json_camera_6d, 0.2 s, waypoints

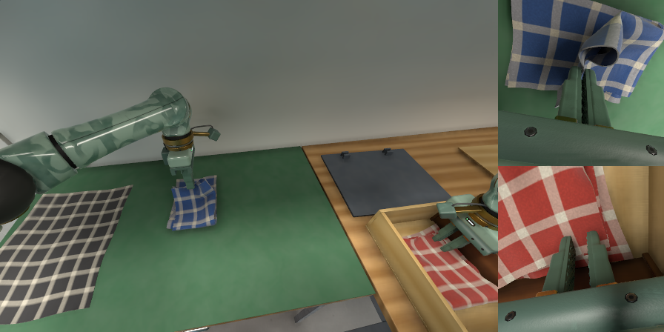R 470 184 474, 1 70 72, -14 -71 69, 14. L -162 48 543, 2 81 58, 16 57 -80, 2. Base. Head -10 46. Camera 492, 0 -70 -72
{"right": {"position": [0.470, 0.184, 0.474], "rotation": [-0.990, 0.104, -0.092, -0.139, -0.709, 0.692], "gripper": 0.014}, "left": {"position": [-0.162, 0.048, 0.543], "rotation": [0.986, -0.114, 0.119, 0.163, 0.571, -0.805], "gripper": 0.002}, "base": [0.000, 0.000, 0.000], "head": [-0.176, 0.802]}

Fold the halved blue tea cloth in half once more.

{"right": {"position": [0.471, 0.186, 0.476], "rotation": [-0.990, 0.103, -0.092, -0.138, -0.708, 0.693], "gripper": 0.014}, "left": {"position": [-0.163, 0.046, 0.561], "rotation": [0.986, -0.111, 0.123, 0.164, 0.548, -0.820], "gripper": 0.000}, "base": [0.000, 0.000, 0.000], "head": [-0.176, 0.802]}
